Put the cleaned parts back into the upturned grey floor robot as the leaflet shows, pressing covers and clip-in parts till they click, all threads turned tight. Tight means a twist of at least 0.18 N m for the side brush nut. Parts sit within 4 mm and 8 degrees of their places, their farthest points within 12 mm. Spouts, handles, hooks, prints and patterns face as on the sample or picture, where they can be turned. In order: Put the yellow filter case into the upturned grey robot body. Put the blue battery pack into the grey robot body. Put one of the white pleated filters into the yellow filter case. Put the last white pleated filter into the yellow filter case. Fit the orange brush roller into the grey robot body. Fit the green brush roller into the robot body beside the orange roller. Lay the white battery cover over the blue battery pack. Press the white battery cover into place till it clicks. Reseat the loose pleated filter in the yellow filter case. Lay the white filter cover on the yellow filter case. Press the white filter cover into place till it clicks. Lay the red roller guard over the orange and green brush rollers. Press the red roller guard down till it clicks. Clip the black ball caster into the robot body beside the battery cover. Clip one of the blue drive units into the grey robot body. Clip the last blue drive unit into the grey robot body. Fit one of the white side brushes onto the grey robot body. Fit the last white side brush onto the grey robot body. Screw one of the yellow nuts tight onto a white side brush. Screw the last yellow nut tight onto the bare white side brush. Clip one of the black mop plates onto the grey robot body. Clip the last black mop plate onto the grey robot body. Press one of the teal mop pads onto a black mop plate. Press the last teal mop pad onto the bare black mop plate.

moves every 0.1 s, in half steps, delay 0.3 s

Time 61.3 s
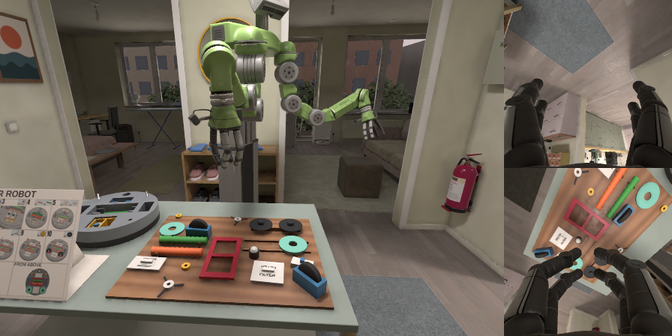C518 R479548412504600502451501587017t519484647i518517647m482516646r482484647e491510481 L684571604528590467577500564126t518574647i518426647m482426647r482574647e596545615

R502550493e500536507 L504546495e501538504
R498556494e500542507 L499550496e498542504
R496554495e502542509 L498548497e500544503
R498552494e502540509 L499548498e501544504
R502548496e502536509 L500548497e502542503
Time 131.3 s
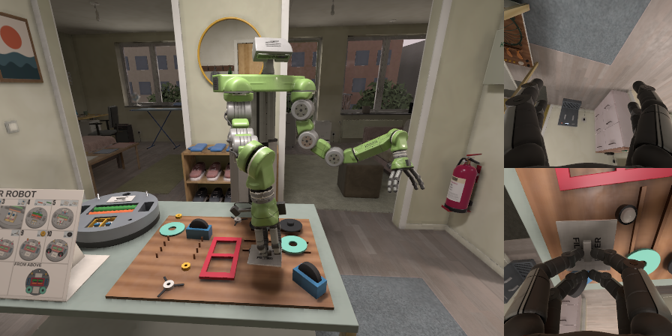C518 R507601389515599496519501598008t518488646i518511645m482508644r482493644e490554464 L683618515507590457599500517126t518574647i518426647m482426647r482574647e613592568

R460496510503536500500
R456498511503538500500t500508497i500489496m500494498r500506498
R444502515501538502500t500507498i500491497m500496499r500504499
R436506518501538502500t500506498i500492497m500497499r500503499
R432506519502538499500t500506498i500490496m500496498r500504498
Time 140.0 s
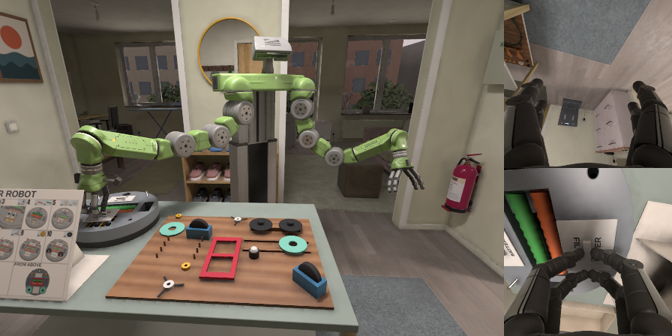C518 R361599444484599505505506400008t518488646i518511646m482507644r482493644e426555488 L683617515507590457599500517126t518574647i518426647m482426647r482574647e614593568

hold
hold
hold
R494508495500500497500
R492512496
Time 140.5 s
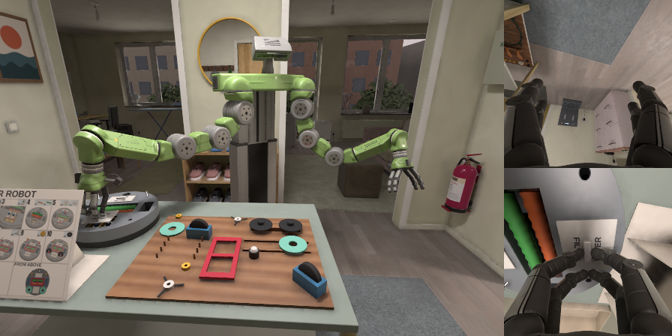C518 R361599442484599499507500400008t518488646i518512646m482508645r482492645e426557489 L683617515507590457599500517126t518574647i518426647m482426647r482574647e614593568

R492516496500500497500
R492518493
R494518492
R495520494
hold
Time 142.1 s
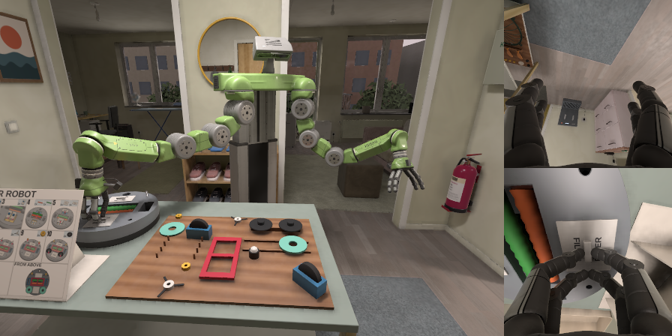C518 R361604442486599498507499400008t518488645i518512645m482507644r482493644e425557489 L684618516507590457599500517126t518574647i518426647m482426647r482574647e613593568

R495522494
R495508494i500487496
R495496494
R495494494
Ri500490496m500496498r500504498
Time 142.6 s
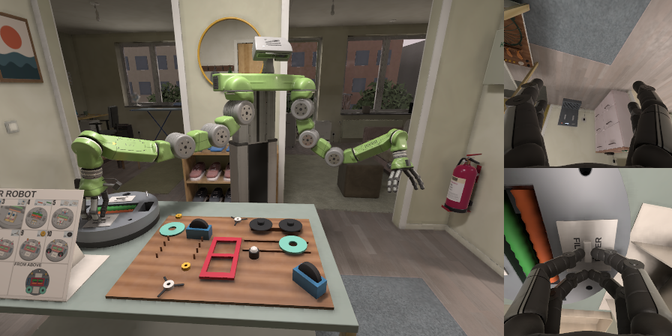C518 R361604442487599499507500400007t518489645i518512645m482506644r482494644e425557489 L683618515507590457599500517126t518574647i518426647m482426647r482574647e613593568

R496500495t500504499i500495498m500498500r500502500
Rt500501500i500496498m500497499r500503499
Ri500495498
Rt500498500i500499499m500500499r500500499
Rt500491502i500507501m500508501r500492501
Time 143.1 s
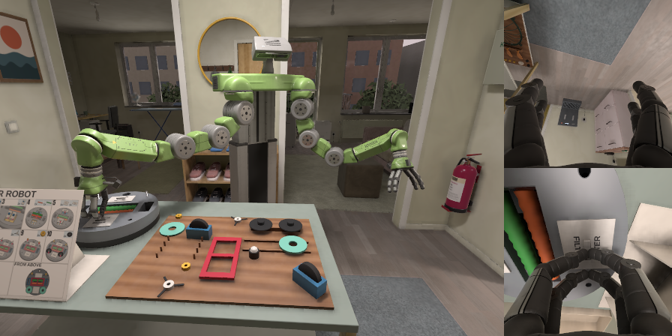C518 R361602442486599499507500400000t518493644i518508645m482507645r482493644e425557489 L683617515507590457599500517126t518574647i518426647m482426647r482574647e614593568

Rt500487502i500513502m500514502r500487502
Rt500489502r500487502
hold
Rr500496501
hold
R498502494
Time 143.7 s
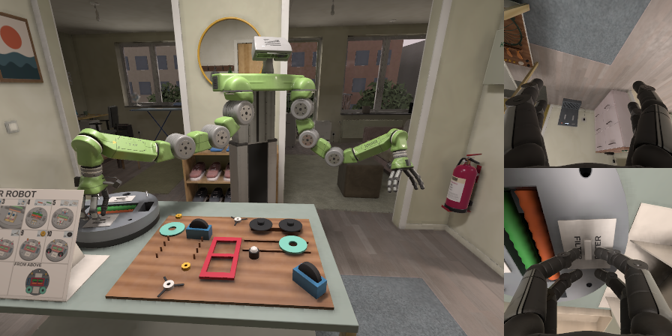C518 R361602442486599499507500400022t518481646i518519646m482519646r482481646e425557489 L683617515507590457599500517126t518574647i518426647m482426647r482574647e614593568

R516482491
R539462486
R567464482500502497500
R589480478501506494500
R598494474501506494500
R600502473501506494500e562502513 Le503500508
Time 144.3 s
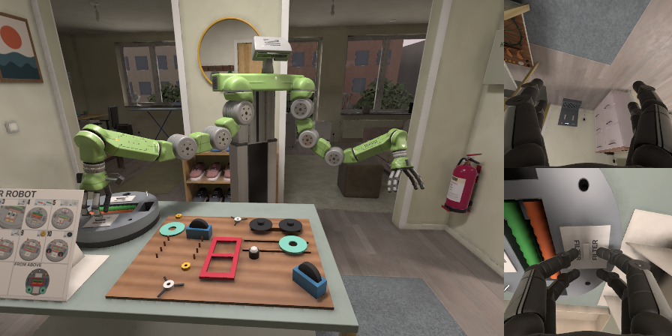C518 R365597441486599499507500400025t518480647i518520647m482520646r482479647e428558489 L683617515507590457599500517126t518574647i518426647m482426647r482574647e614593568

R602506473502506493500
R602506473
R603508470501504494500
R600506467501506494500
R599506465501506494500
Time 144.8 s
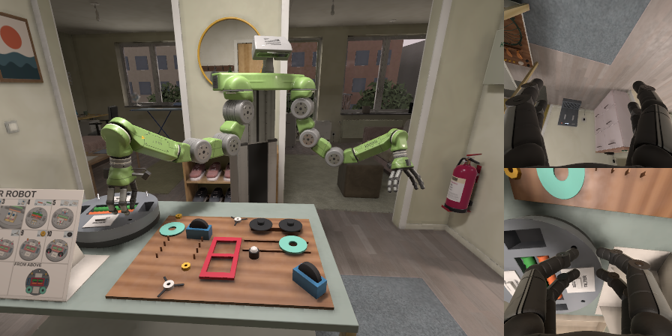C518 R392594436490599499502500400025t518480647i518520647m482520646r482479647e443562489 L683617515508590457599500517126t518574647i518426647m482426647r482574647e614593568

R600506463501504494500
R600506460501504494500
R599506458501504494500
R598506457501504494500
R595508453501504494500
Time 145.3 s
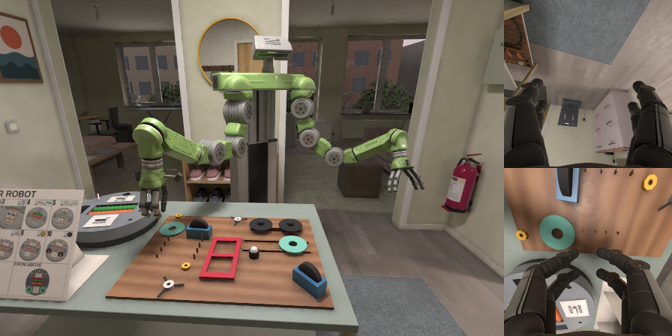C518 R420594429493600500498499400025t518480647i518520647m482520646r482479647e457564489 L683617515507590457599500517126t518574647i518426647m482426647r482574647e613593568

R594508452499506496500
R593506450499506496500
R593510450501504494500
R590516450501504494500
R576536455499504496500
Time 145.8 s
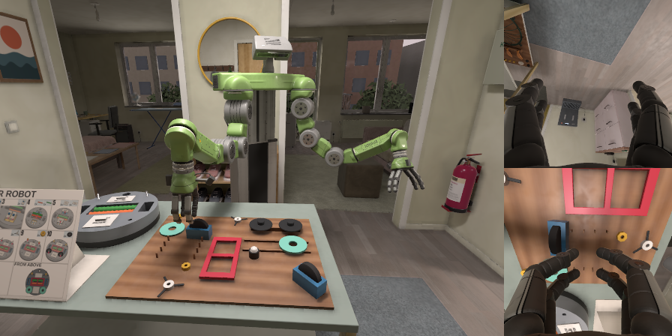C518 R447594419497600500493500400025t518480647i518520647m482520646r482479647e468562484 L683618515507590457599500517126t518574647i518426647m482426647r482574647e613593568

R561558464
R536572475
R516570485
R506546491
hold
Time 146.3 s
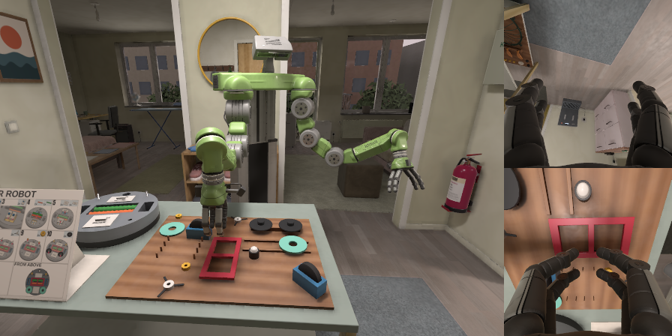C518 R470600408500600501490501401025t518480647i518520647m482520646r482479647e477566477 L683618515507590457599500517126t518574647i518426647m482426647r482574647e613593568

hold
hold
hold
hold
R498510491
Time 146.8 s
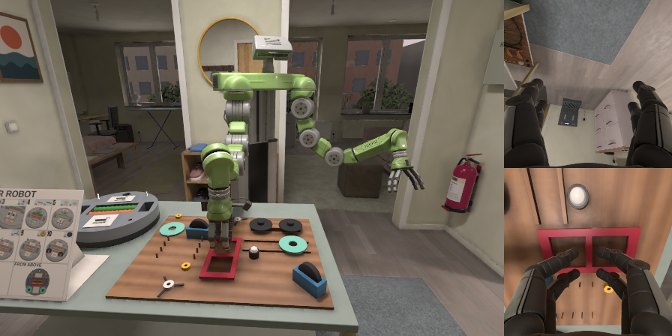C518 R473609407500600500490500401025t518480647i518520647m482520646r482479647e478573477 L683617515507590457599500517126t518574647i518426647m482426647r482574647e613593568

R498510491
R498508491
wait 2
R498530491t500498500i500502500m500502500r500499500
R498552491500502500500e504520515
R498556491e503518520
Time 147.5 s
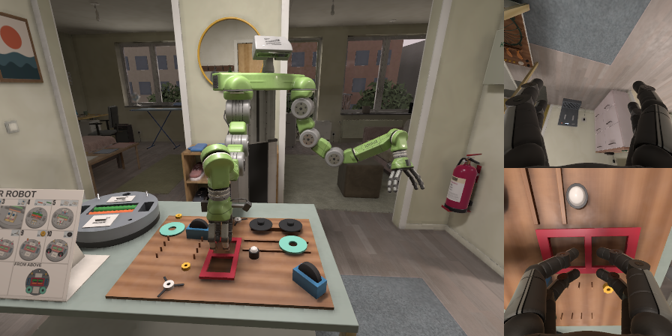C518 R472609407500600500490500401025t518480647i518520647m482520646r482479647e478573477 L683617515507590457599500517126t518574647i518426647m482426647r482574647e613593568

R500546493
R501528494
hold
hold
hold
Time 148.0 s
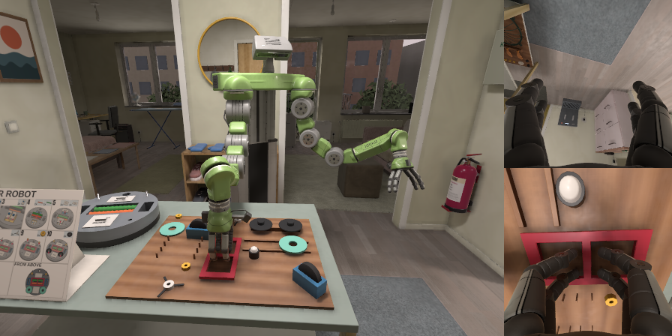C518 R472618406500600500489500401028t518478647i518522647m482522646r482478647e478577478 L683618515507590457599500517126t518574647i518426647m482426647r482574647e613593568

R498508494
Rt500506500i500494500m500495500r500505500
Rt500510500i500490500m500489500
Rt500505500i500495500m500490500r500505500
Rt500505500i500495500m500495500r500506500
Ri500497500m500497500r500505500
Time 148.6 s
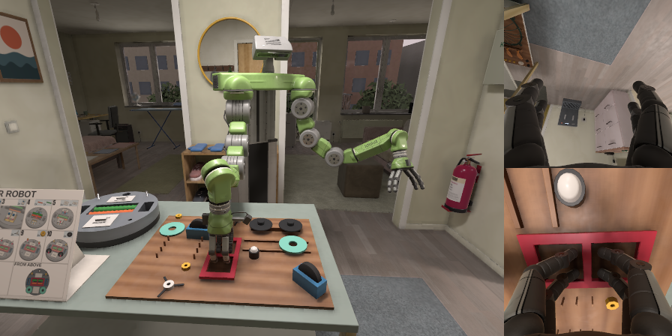C518 R472619406500600500489500401026t518479647i518521647m482522646r482479647e478577478 L683618515507590457599500517126t518574647i518426647m482426647r482574647e613593568

Rt500503499i500495499m500496499r500504499
Rt500507496i500489495m500488495r500509495
Rt500511494i500483492m500482491r500515492
R498488494t500512495r500516493
R498456494m500484493
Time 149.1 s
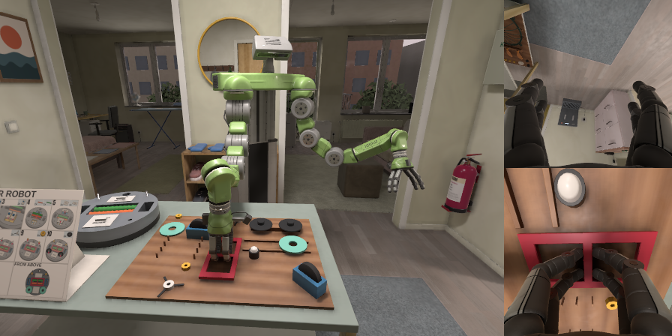C518 R472619406500600500489500401011t518486647i518514647m482513647r482486647e478577478 L683618515507590457599500517126t518574647i518426647m482426647r482574647e613593568

R495428496e501448504 Le505500506
R486414501
R470420510500504500500
R454436519500510500500
R442456526502520499500
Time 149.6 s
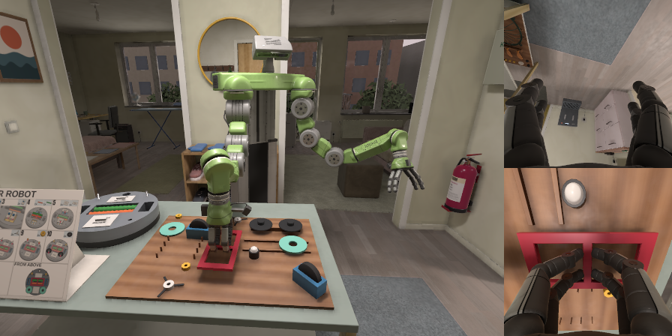C518 R472610407500600500489500401009t518488646i518512646m482511646r482487646e478572477 L683618515507590457599500517126t518574647i518426647m482426647r482574647e613593568

R433476531502530499500
R422492536503536500500
R413500541503536500500
R405504544503536500500
R402506546501534502500
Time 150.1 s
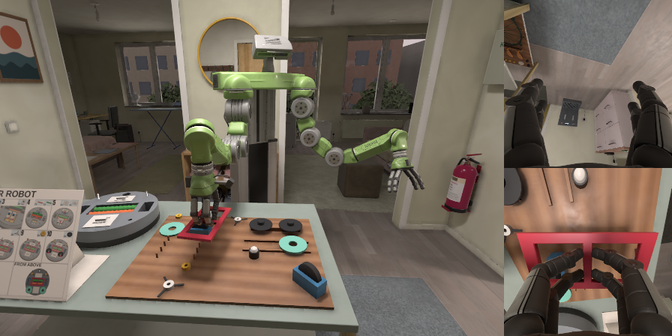C518 R459593414501600499475499403009t518488646i518512646m482511646r482487646e472561482 L683618515507590457599500517126t518574647i518426647m482426647r482574647e613593568

R403508548500534500500
R403506548500536500500
R402506546501536502500
R402506546503534500500
R400506547503534500500
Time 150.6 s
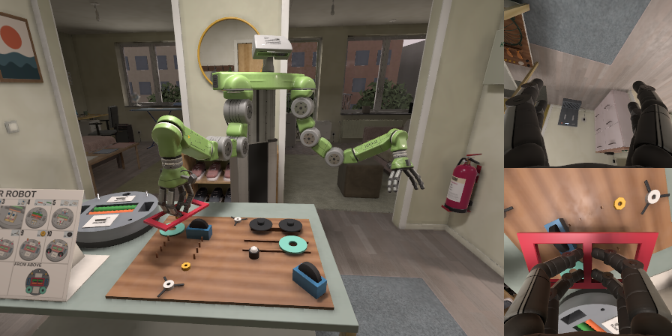C518 R434592428501600499444500417009t518488646i518512646m482511646r482487646e462560491 L683617515507590457599500517126t518574647i518426647m482426647r482574647e614593568

R403506548501534502500
R402506549501536502500
R400504547500536500500
R400504547500534500500
R402506546500534503500
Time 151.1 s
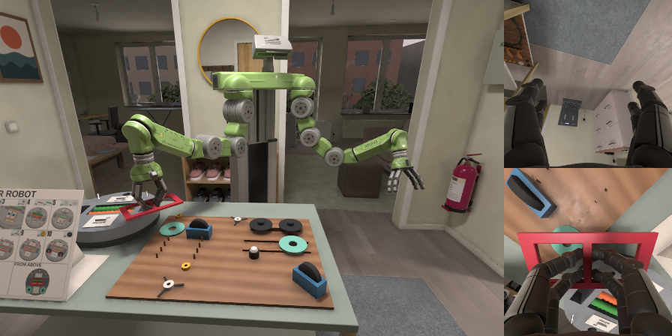C518 R408592442501600500420500440009t518488646i518512646m482511646r482487646e450560496 L683617515507590457599500517126t518574647i518426647m482426647r482574647e614593568

R403506548500536503500
R402506549501536502500
R410508543501534502500
R425516534501530502500
R444532522501522502500
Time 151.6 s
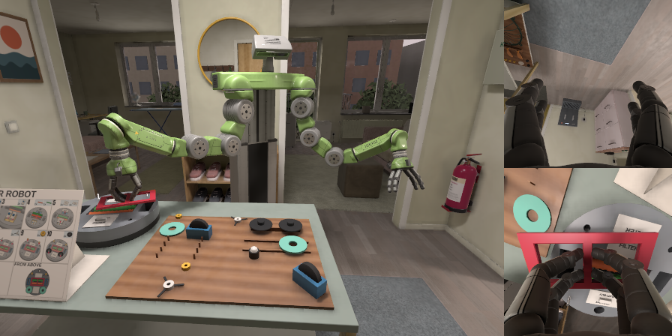C518 R382592456501600499405500470008t518488646i518512646m482511646r482487646e436559500 L683617515507590457599500517126t518574647i518426647m482426647r482574647e614593568

R461552512498510501500
R475552504
R487530500
R495512496501500502500
R496506495
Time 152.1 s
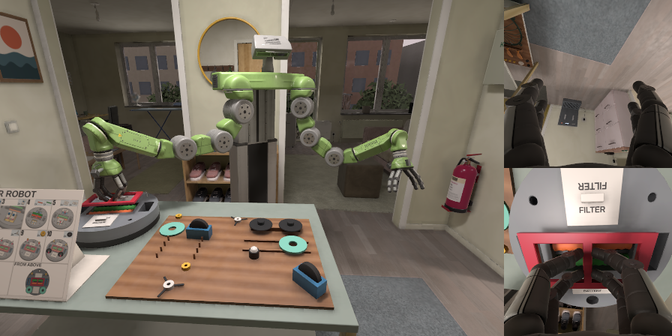C518 R365598466501600500400501493008t518488646i518512646m482511646r482487646e425563502 L683617515507590457599500517126t518574647i518426647m482426647r482574647e614593568

hold
R492510493 Le506512505
R492516493500498500500
R494518495
R494516495500498500500e504494512 Le503498508
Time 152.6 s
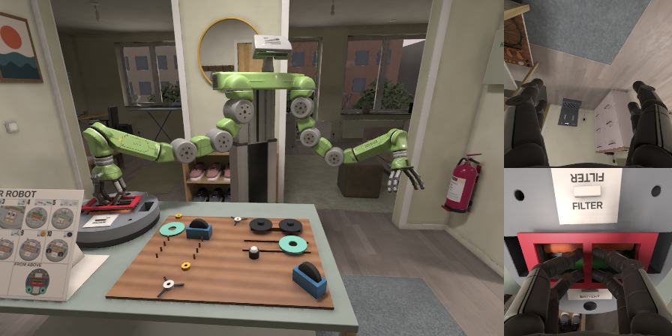C518 R364601466500600500400500493008t518488646i518512646m482511646r482487646e424565503 L683618515507590457599500517126t518574647i518426647m482426647r482574647e614593568

R495522496
R495522496
R496520495
R495512494
hold
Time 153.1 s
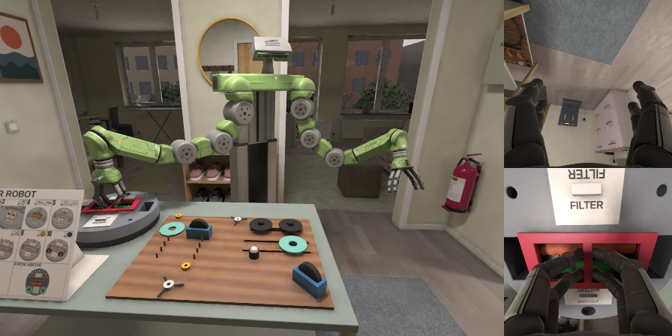C518 R363604466500600499400500491008t518488646i518512646m482511646r482487646e424566503 L683618515507590457599500517126t518574647i518426647m482426647r482574647e614595568

hold
Rt500506498i500492497m500492497r500507498
Rt500501500i500499500m500499500r500501500
Rt500499500i500501500m500501500r500499500
Rt500498500i500501500m500501500r500498500
Rt500498500i500502500m500502500r500498500
Rt500497500i500503500m500503500r500497500
Rt500492500i500509500m500510500r500492500
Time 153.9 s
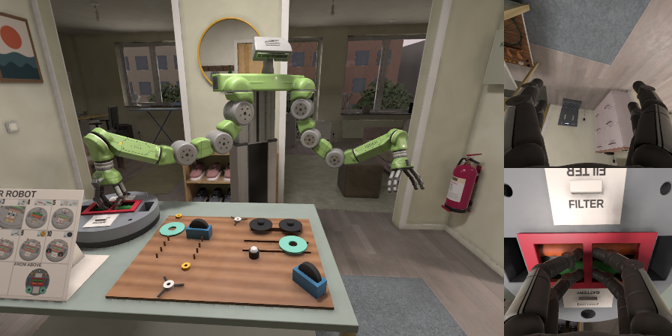C518 R363606466500600499400500491011t518486646i518514646m482513646r482485646e424567503 L683618515507590457599500517126t518574647i518426647m482426647r482574647e614595568

Rt500490500i500510500m500511500r500490500
Rt500490501i500510501m500512501r500489501
Rt500493501i500508501m500509501r500491501
R496502495t500498501i500504501m500504501r500497501
R496488495t500504499i500493499m500493499r500506499
R496482495t500511497i500484496m500484496r500516496
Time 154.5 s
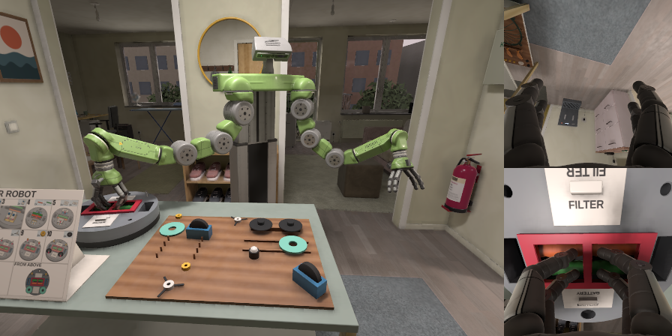C518 R363606466500600499400500491030t518477646i518522646m482523646r482477646e425567503 L683618515507590457599500517126t518574647i518426647m482426647r482574647e614595568

R496490495t500514495i500480493m500480493r500520494
Rt500499501i500502501m500502501r500498501
Rt500493503i500510504m500510504
Ri500512504r500489504
hold
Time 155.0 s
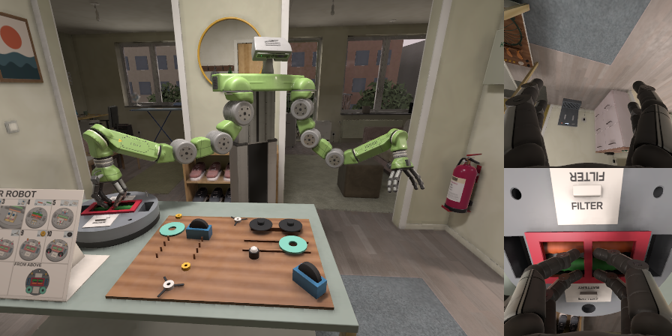C518 R363602466500600499400500491013t518484644i518512643m482513643r482486643e424565503 L683617515507590457599500517126t518574647i518426647m482426647r482574647e614595568

R495506496m500502500
R494504499i500501500
hold
hold
hold
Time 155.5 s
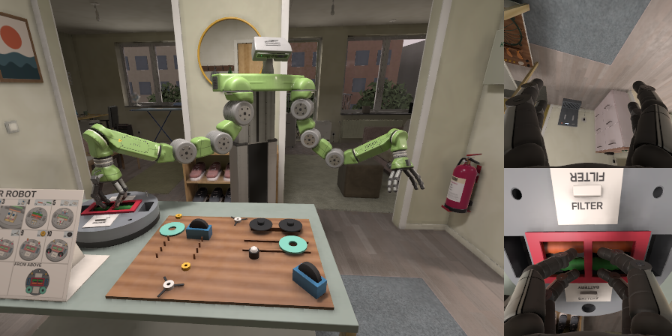C518 R363602466500600499400500491029t518477647i518522646m482523647r482478646e424565503 L683617515507590457599500517126t518574647i518426647m482426647r482574647e614594568

Rt500506500i500495500m500495500r500505500
hold
Rt500506500i500495500m500495500r500505500
Rt500506500i500495500m500495500r500505500
Rt500506500i500495500m500495500r500505500
Rt500506500i500495500m500495500r500505500
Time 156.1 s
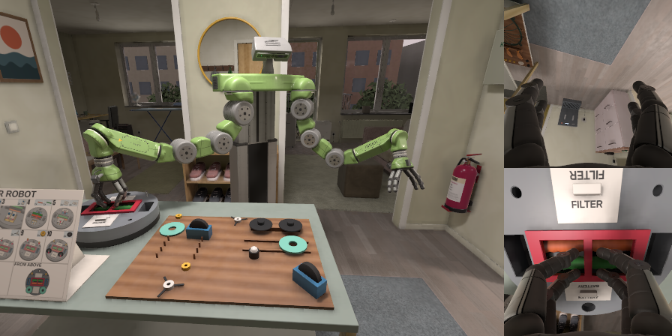C518 R363602467500600499400500491022t518481647i518519647m482520647r482481647e424565503 L683617515507590457599500517126t518574647i518426647m482426647r482574647e614594568

Rt500506500i500495500m500495500r500505500
Rt500506500i500495500m500495500r500505500
Rt500506500i500495500m500495500r500505500
Ri500495500m500495500r500505500
R495510494i500495500m500495500r500505500
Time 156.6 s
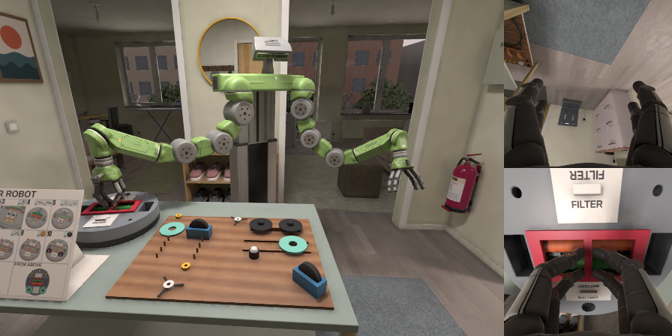C518 R363602467500600499400500491006t518490647i518512647m482513647r482488647e424565503 L683617515507590457599500517126t518574647i518426647m482426647r482574647e614594568

R495520494t500504498i500495498m500496498r500504498
R495526496t500507497i500490496m500492496r500508496
R495532496502498499500t500506498i500494497m500495498r500505498
R496540495t500508497i500490496m500491497r500508497
R496550495
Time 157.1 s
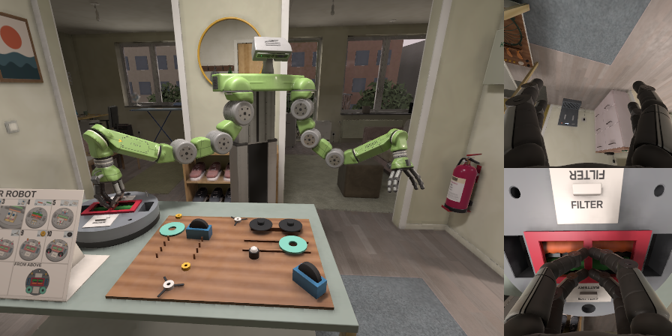C518 R363603467500600499400500491000t518495647i518508647m482507647r482493647e424566503 L683618515507590457599500517126t518574647i518426647m482426647r482574647e614594568

R496554495
hold
R495546494505500496500
R495530494
R495516494
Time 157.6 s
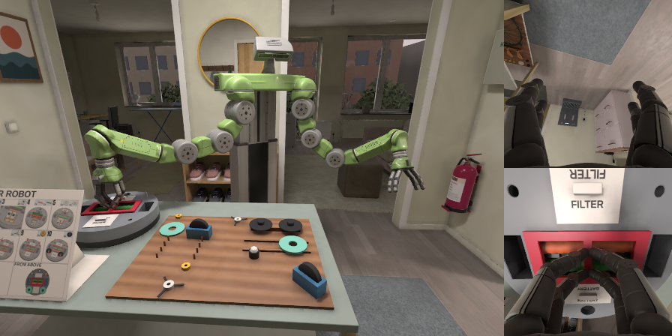C518 R363603467498600498400498491000t518495647i518508647m482507646r482495646e424567503 L684618516507590457599500517126t518574647i518426647m482426647r482574647e614594568

R495502494
R496496495
hold
Rt501507497m500492496
Rt501507496i500489495m500491495r500509496
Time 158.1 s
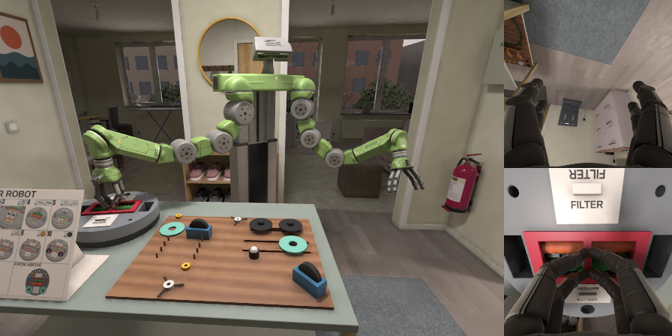C518 R363603466500600500400500490000t518495647i518507647m482506647r482494646e424566503 L683617515508590457599500517126t518574647i518426647m482426647r482574647e614595568

Rt500508496i500488495m500490495r500510496
R494506495t500510495i500486493m500488494r500512494
R504492489t500507496i500489494m500490495r500510495
R527468482t500497498i500499497m500501498r500499498e526466508 Le503502508
R550462473500494500500t500485500i500512500m500513501r500486501e542456509 Le503504508
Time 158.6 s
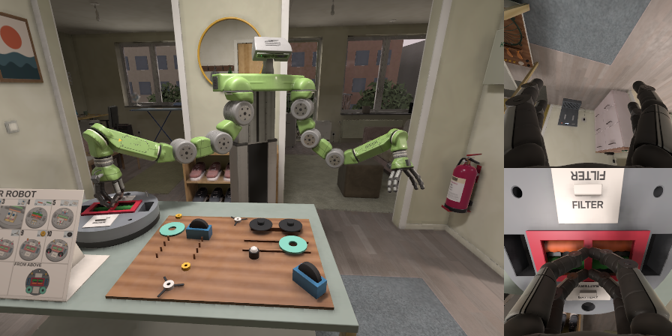C518 R363602467500600500400500491000t519496647i518507647m482506646r482494646e424565503 L683617515507590457599500517126t518574647i518426647m482426647r482574647e614594568

R565474466500482500500t500481500i500517501m500517501r500482501e553462508 Le503504508
R577492459502474499500t500485501
R588500454502472499500
R594504452502472499500t500499500i500502500m500502500r500497500
R597506449502472499500
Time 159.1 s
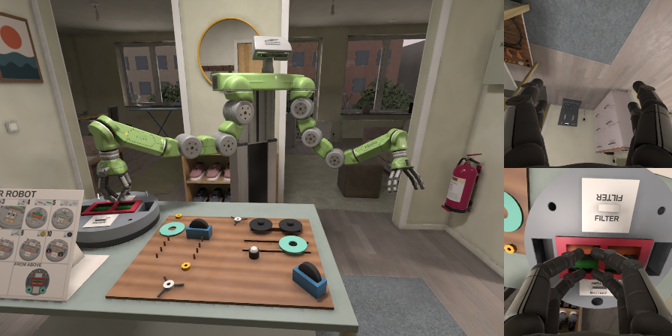C518 R373594462499600500401499485016t518483646i518515646m482515646r482485646e432559502 L683617515508590457599500517126t518574647i518426647m482426647r482574647e615595568

R597506449500474497500
R597506449500474497500
R597506449502474499500
R597506449502474499500
R597506449500474497500
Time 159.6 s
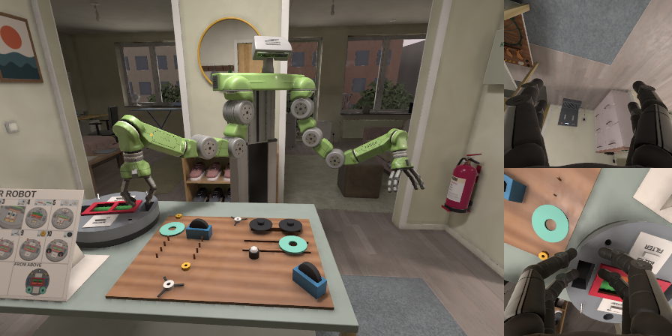C518 R400594451499600500408499460030t518477647i518523647m482523647r482477647e448561501 L683617515507590457599500517126t518574647i518426647m482426647r482574647e615595568

R600506450500476497500
R598506451499476498500
R597506449500474500500
R597506449502474499500
R599506448500474497500
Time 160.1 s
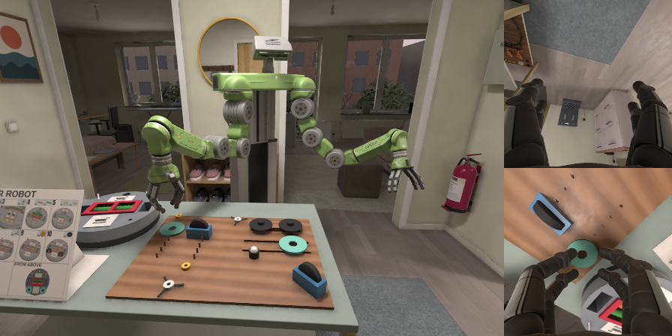C518 R427594438499600500421500439030t518477647i518523647m482523647r482477647e461561498 L683617515507590457599500517126t518574647i518426647m482426647r482574647e615595568

R599506448499474498500
R598506451499474498500
R600506450499476498500
R600506450499476498500
R597506449500474500500
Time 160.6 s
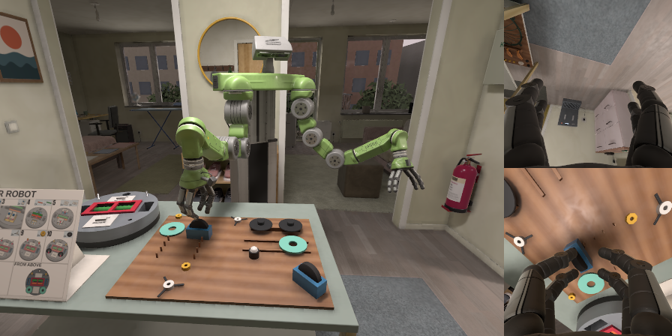C518 R455594426499600500438500421030t518477647i518523647m482523647r482477647e472561493 L683617515507590457599500517126t518574647i518426647m482426647r482574647e614595568

R596508451500472500500
R591516454499472498500
R577530459499478498500
R556548468499486498500
R533566478
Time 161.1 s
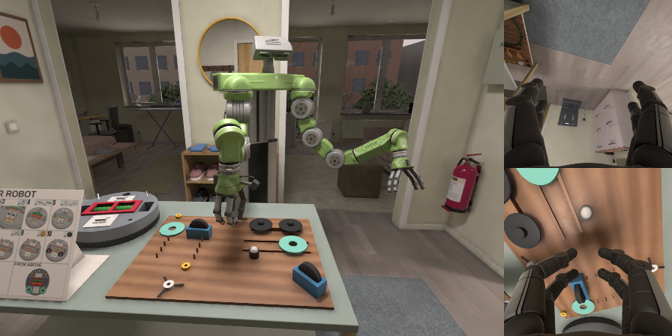C518 R482594414499600501459500409030t518477647i518523647m482523647r482477647e483560483 L683618515507590457599500517126t518574647i518426647m482426647r482574647e614595568

R515560486
R504534492
hold
hold
hold
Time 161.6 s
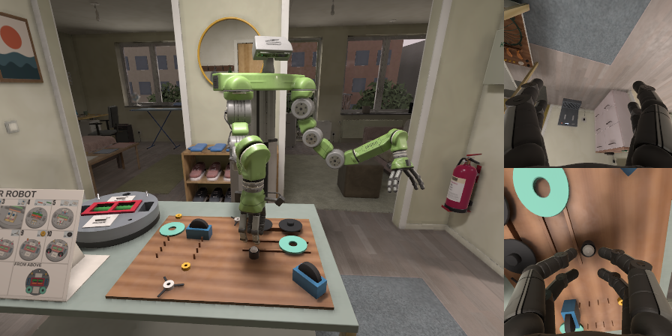C518 R496605408499600500470500405030t518477647i518523647m482523647r482477647e489568478 L683618515507590457599500517126t518574647i518426647m482426647r482574647e614595568

R501528492
R501550492
R500554493
R498544494
R498528494
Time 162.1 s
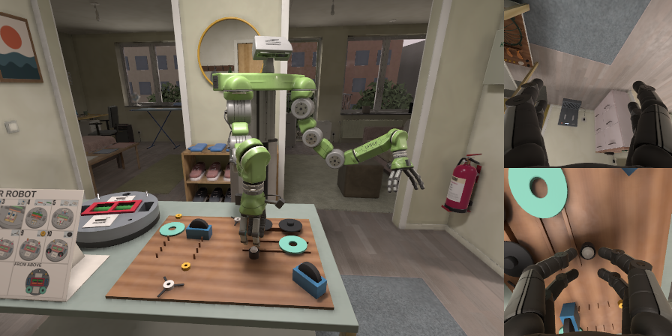C518 R496608408500600500470500405030t518477647i518523647m482523647r482477647e489570478 L683617515507590457599500517126t518574647i518426647m482426647r482574647e614595568

R499514496
hold
hold
hold
hold
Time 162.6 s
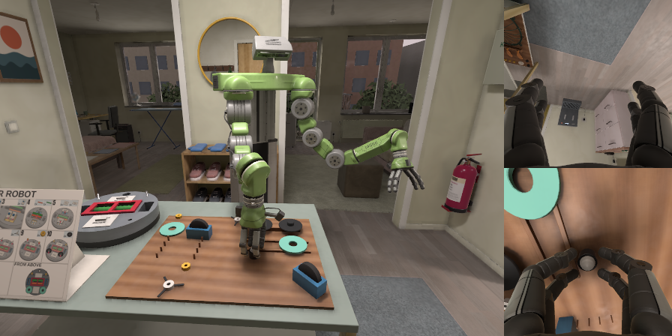C518 R496616408500600500470500405030t518477647i518523647m482523647r482477647e489576479 L683617515507590457599500517126t518574647i518426647m482426647r482574647e614595568

R501506492
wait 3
Rt500505500i500495500m500495500r500505500
hold
Rt500505500i500495500m500495500r500505500
Rt500505500i500495500m500495500r500505500
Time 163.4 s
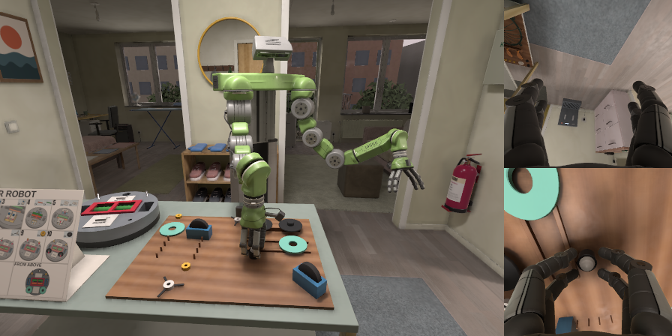C518 R496616407500600500470500405030t518477647i518523647m482523647r482477647e489575479 L683618515507590457599500517126t518574647i518426647m482426647r482574647e614595568

Rt500505500i500495500m500495500r500505500
Rt500505500i500495500m500495500r500505500
Rt500505500i500494500m500495500r500505500
Rt500505500i500494500m500494500r500505500
Rt500505500i500494500m500499500r500501500
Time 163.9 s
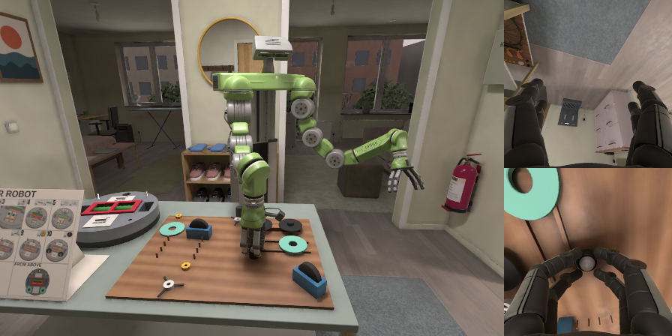C518 R496616407500600500470500405015t518485647i518516647m482515647r482484647e489576479 L683618515507590457599500517126t518574647i518426647m482426647r482574647e614595568

Rt500506499i500500499m500500499
Rt500507499i500500499r500500499
Rt500505498i500491497m500491497r500508497
Rt500509495i500482493m500482493r500516493
Rt500514492i500475488m500474488r500523489
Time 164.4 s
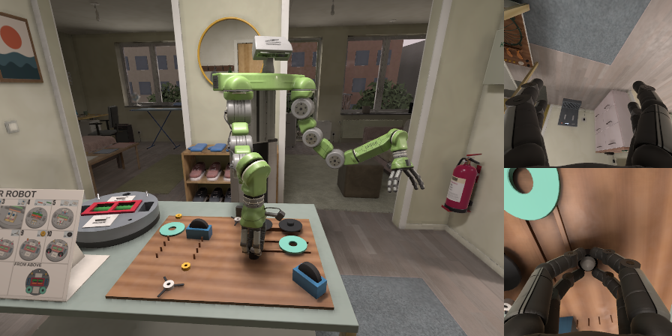C518 R496616407500600500470500405005t519490647i518511648m482514648r482486647e489575479 L683618515507590457599500517126t518574647i518426647m482426647r482574647e614595568

R501492494i500479489m500477489r500521490
R501462494i500478488m500479489r500523489
R495430496t498509496i500481491m500484492r500520491e502442506 Le505500506
R484414499t498507497i500484493m500488495r500517493e498418511 Le505502506
R466418505502498499500m500488494e490410520 Le506502505
